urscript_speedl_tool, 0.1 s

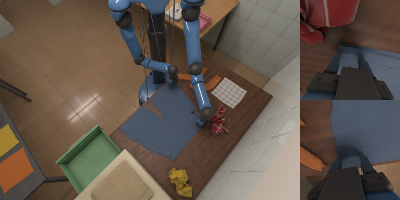R 97 1199 701, 1 100 -1, -71 0 -70, 56. L 295 1206 348, 0 100 0, -71 0 -70, 56. Base. Camera 1232, -8 90 42, 100 8 0

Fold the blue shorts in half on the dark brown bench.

speedl(in_tool([0.008, 0.006, 0.029, 0.00, -0.04, 0.00]), a=5) # right
rq_move(76) # right
speedl(in_tool([0.001, -0.002, 0.008, 0.00, 0.00, 0.00]), a=5) # left
rq_move(103) # left
set_base([0.000, 0.000, 0.00])
